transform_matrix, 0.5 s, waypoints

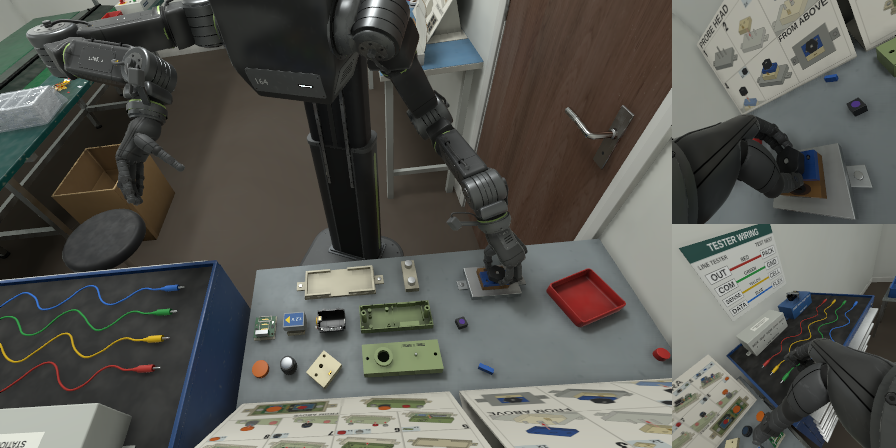R 481 -64 1190, 39 71 -58, 75 -61 -24, 81, tips 13 -10 103, 18 89 104, 3 90 105, -11 90 102, -24 88 86. L 249 533 860, 1 0 -100, -58 -82 -1, 31, tips 14 -17 104, 21 -60 105, 6 -61 105, -8 -36 47, -18 -35 43. Base. Camera 745 453 1563, -55 -35 -76, -40 91 -13
right matrix: 0.529 0.754 0.390 0.481 0.342 -0.610 0.715 -0.064 0.777 -0.244 -0.580 1.190; gripper: 0.081; thumb: 0.013 -0.010 0.103; index: 0.018 0.089 0.104; middle: 0.003 0.090 0.105; ring: -0.011 0.090 0.102; little: -0.024 0.088 0.086
left matrix: 0.817 -0.577 0.012 0.249 -0.577 -0.817 0.001 0.533 0.009 -0.008 -1.000 0.860; gripper: 0.031; thumb: 0.014 -0.017 0.104; index: 0.021 -0.060 0.105; middle: 0.006 -0.061 0.105; ring: -0.008 -0.036 0.047; little: -0.018 -0.035 0.043
base: 0.000 0.000 0.000

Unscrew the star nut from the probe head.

right matrix: 0.527 0.755 0.391 0.480 0.342 -0.609 0.715 -0.064 0.778 -0.243 -0.579 1.190
left matrix: 0.814 -0.581 0.010 0.249 -0.581 -0.814 0.001 0.533 0.008 -0.006 -1.000 0.861; gripper: 0.048; thumb: 0.013 -0.007 0.105; index: 0.021 -0.071 0.105; middle: 0.006 -0.071 0.106; ring: -0.008 -0.036 0.049; little: -0.018 -0.034 0.045
